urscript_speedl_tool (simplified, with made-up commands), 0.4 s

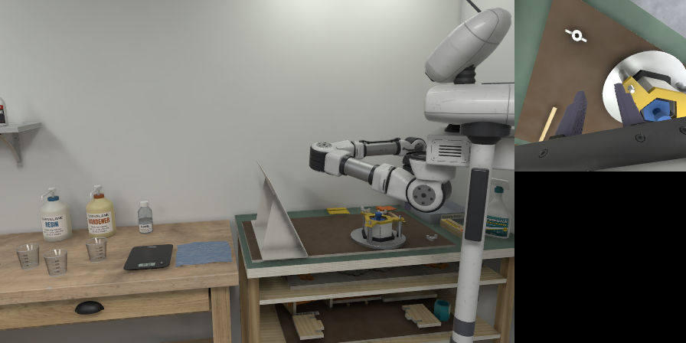R 566 450 1456, -1 100 0, -67 -1 -74, 39. Base. Camera 1416, -1 21 98, 100 3 0

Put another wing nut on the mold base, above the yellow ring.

speedl(in_tool([0.138, -0.043, 0.140, 0.00, -0.02, -0.69]), a=5)
rq_move(164)
set_base([0.000, 0.000, 0.000])
